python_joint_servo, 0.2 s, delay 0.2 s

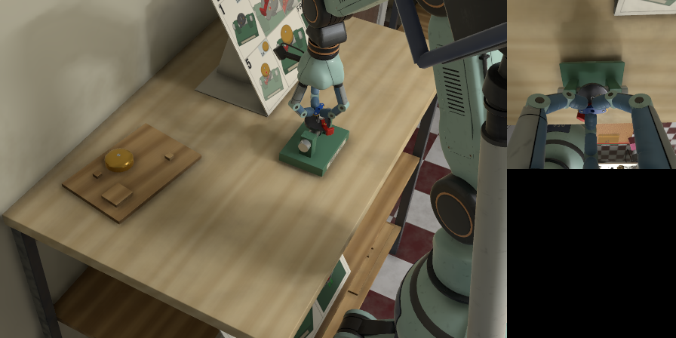R joints 33 5 119 8 48 88, 310 -208 102, -1 0 -100, -59 -81 1, 12, tips 0 -15 131, 10 4 131, -15 7 132. Torso joints 161. Base. Camera 2 884 1031, 27 -67 -70, -92 -40 3
arm.servo_j([0.584, 0.080, 2.074, 0.138, 0.835, 1.530])
arm.gripper.move(0.012)
arm.move_thumb(0.000, -0.015, 0.131)
arm.move_index(0.010, 0.004, 0.131)
arm.move_middle(-0.015, 0.007, 0.132)
torso.move(0.161)
base.move(0.000, 0.000, 0.000)

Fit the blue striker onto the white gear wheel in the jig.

arm.servo_j([0.584, 0.109, 2.082, 0.144, 0.812, 1.527])
arm.gripper.move(0.000)
arm.move_thumb(0.000, -0.015, 0.130)
arm.move_index(0.006, 0.004, 0.130)
arm.move_middle(-0.010, 0.005, 0.129)
